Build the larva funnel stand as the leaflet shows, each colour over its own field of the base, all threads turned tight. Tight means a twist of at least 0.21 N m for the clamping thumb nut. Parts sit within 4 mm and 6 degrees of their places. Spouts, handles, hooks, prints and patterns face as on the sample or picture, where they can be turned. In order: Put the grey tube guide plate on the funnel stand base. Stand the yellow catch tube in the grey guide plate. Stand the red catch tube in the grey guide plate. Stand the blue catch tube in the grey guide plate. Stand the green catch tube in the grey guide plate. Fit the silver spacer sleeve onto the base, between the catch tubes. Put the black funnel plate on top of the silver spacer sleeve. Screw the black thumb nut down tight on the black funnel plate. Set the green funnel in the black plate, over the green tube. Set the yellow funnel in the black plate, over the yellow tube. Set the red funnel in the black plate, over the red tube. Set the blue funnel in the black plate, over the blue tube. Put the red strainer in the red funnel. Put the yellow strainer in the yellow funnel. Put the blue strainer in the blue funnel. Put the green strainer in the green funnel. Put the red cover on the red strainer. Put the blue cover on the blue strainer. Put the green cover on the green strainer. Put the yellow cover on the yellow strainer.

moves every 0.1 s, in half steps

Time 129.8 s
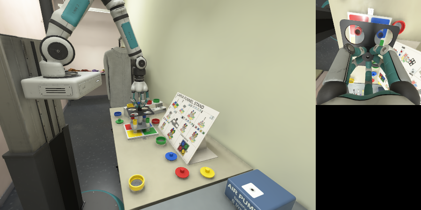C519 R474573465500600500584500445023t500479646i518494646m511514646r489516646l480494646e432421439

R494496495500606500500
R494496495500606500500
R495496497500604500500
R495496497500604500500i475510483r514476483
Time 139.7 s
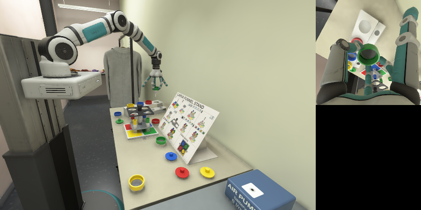C519 R497562550500600501523501403055t500465646i605466636m521529647r479529646l398467638e441454476

R486478396498490499500
R486480396499490502500
R486484396499492502500
R486486396498490499500
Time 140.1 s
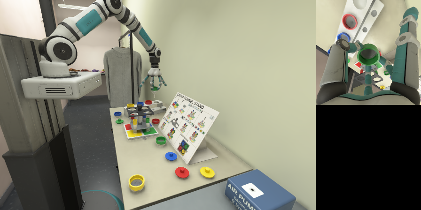C519 R494558527500600501529501404055t500465646i605466636m521529647r479529646l398467638e437438463

R484488395498490499500
R484488395499490502500
R487490394499490502500
R489492395498490499500
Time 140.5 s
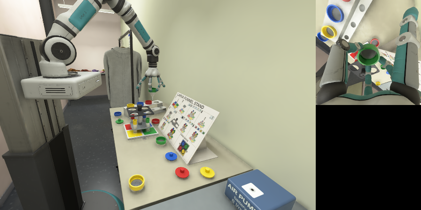C519 R491556504500600501537501407055t500465646i605466636m521529647r479529646l398467638e434427451

R486492396498490499500
R484492395499492502500
R486494396499492502500
R486496396498492499500
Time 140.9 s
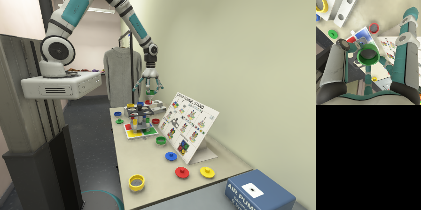C519 R489555481500600501543501410055t500465646i605466636m521529647r479529646l398467638e429420439

R487504398498492499500
R487514407500492500500
R490532429500494500500
R494546453498496499500
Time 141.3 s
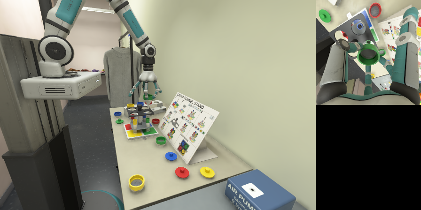C519 R487559462500600501548501413055t500465646i605466636m521529647r479529646l398467638e428418432

R495550478
R497544492
R499528497500500500500
R499512497
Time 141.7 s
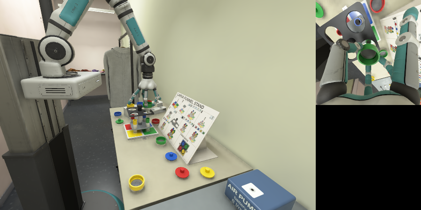C519 R486568459500600500549500413055t500465646i605466636m521529647r479529646l398467638e434421434

hold
R496500498
R498500499
hold
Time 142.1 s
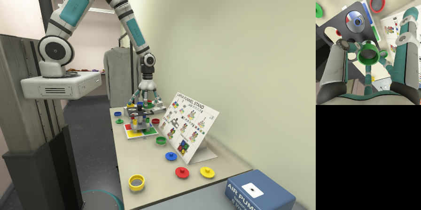C519 R486569459500600500549500413055t500465646i605466636m521529647r479529646l398467638e435422434

hold
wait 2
R498502499
R498508499r502499499
R498510499
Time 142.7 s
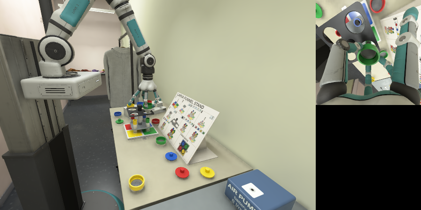C519 R486570459500600500549500413055t500465646i605466636m521529647r479529646l398467638e436422435

R499508497
R497508496
R497508496
R496508498
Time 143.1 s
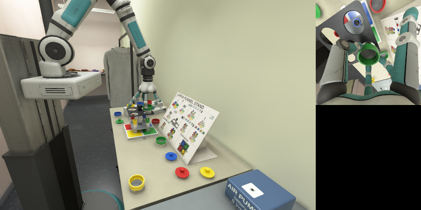C519 R486573459500600500549500413055t500465646i605466636m521529647r479529646l398467638e437424435

R498508499
R498508499
R499508497
R497508496
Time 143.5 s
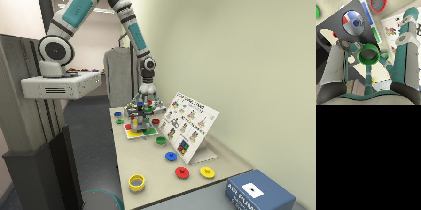C519 R486575459500600500549500413055t500465646i605466636m521529647r479529646l398467638e439425436

R497508496
R496506498
R498506499
R499508497
